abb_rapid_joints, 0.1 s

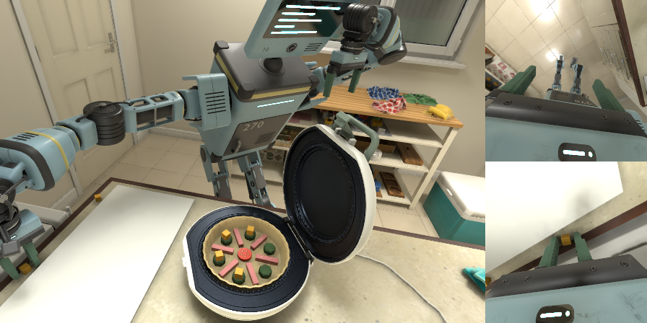R joints -46 99 66 37 -83 87 -73, 346 -815 17, 1 -1 -100, 48 -88 1, 30. L joints 158 29 -82 105 132 -105 84, 352 100 311, 0 0 -100, 0 -100 0, 110. Torso joints 392. Base. Camera 896 -635 571, -69 48 -55, 53 84 7
T_ROB_R: MoveAbsJ [-45.7,99.2,66.5,36.8,-82.6,87.1,-73.1], vmax, fine, tool0;
T_ROB_R: g_MoveTo 30.1;
T_ROB_L: MoveAbsJ [157.7,29.2,-82.1,104.9,131.9,-104.8,84.0], vmax, fine, tool0;
T_ROB_L: g_MoveTo 110.0;
Set_torso [391.8];
Set_base [0.0,0.0,0.0];

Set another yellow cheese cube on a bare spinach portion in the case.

T_ROB_R: g_MoveTo 14.1;
Set_base [0.0,-0.1,0.0];
